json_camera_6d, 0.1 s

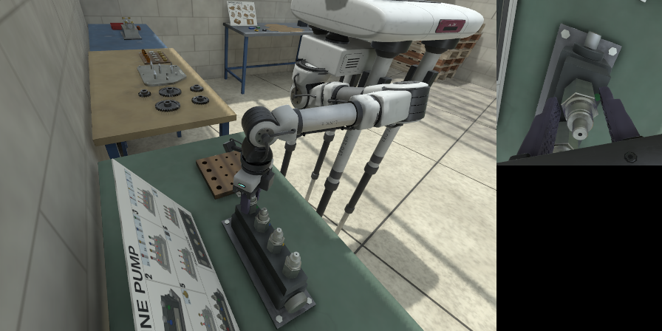R 6 94 607, -8 77 64, 49 -52 69, 44. Base. Camera 596, 8 -77 -64
{"arm": {"position": [0.006, 0.094, 0.607], "rotation": [-0.866, -0.370, 0.336, 0.493, -0.525, 0.694], "gripper": 0.044}, "base": [0.000, 0.000, 0.000]}

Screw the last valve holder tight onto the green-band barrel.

{"arm": {"position": [0.006, 0.095, 0.607], "rotation": [-0.865, -0.371, 0.337, 0.494, -0.524, 0.693], "gripper": 0.023}, "base": [0.000, 0.000, 0.000]}
